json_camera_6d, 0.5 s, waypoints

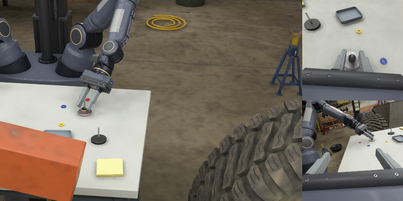R -599 -136 1724, 99 7 9, 4 59 -81, 110. L -231 15 1678, -41 86 -31, -87 -26 42, 29. Camera 866, 3 -87 -48
{"right": {"position": [-0.599, -0.136, 1.724], "rotation": [0.107, -0.803, -0.586, 0.036, 0.592, -0.805], "gripper": 0.110}, "left": {"position": [-0.231, 0.015, 1.678], "rotation": [-0.274, -0.445, -0.853, -0.870, -0.263, 0.417], "gripper": 0.029}}

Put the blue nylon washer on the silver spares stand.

{"right": {"position": [-0.599, -0.136, 1.724], "rotation": [0.107, -0.804, -0.585, 0.036, 0.591, -0.806], "gripper": 0.110}, "left": {"position": [-0.258, -0.034, 1.667], "rotation": [-0.274, -0.445, -0.852, -0.870, -0.263, 0.417], "gripper": 0.029}}
